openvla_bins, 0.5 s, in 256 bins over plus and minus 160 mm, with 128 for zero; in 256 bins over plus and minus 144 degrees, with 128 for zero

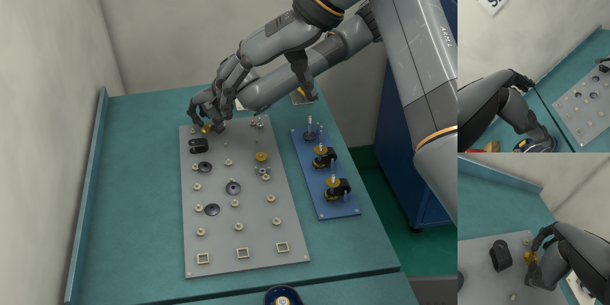R -51 -63 1177, 7 75 66, -68 -45 58, 12, tips 17 26 108, 26 65 109, 6 44 66, -13 41 59. L 58 -81 665, 9 74 66, 100 -6 -7, 96, tips 17 13 122, 29 -106 123, 6 -107 125, -18 -107 121. Camera 753, -8 -74 -66

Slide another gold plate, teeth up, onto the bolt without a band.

158 108 100 126 109 111 0 128 128 128 128 128 128 128 128 128 128 128 128 128 128 128 128 128 128 255 128 128 128 128 128 128 128 128 128 128 128 128
